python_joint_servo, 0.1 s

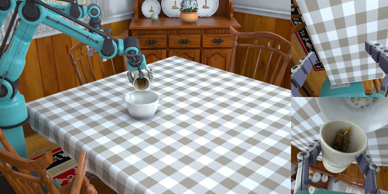R joints 36 29 120 33 79 -91, 600 -425 146, 47 32 -82, -74 66 -17, 74. L joints -27 32 102 0 90 27, 571 -100 187, 0 0 -100, 0 -100 0, 116. Torso joints 22. Camera -431 -1638 775, 60 69 -41, 75 -66 -3
right.servo_j([0.632, 0.504, 2.098, 0.578, 1.374, -1.585])
right.gripper.move(0.074)
left.servo_j([-0.475, 0.553, 1.787, -0.001, 1.570, 0.476])
left.gripper.move(0.116)
torso.move(0.022)

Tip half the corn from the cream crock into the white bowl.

right.servo_j([0.633, 0.503, 2.097, 0.580, 1.375, -1.587])
right.gripper.move(0.065)
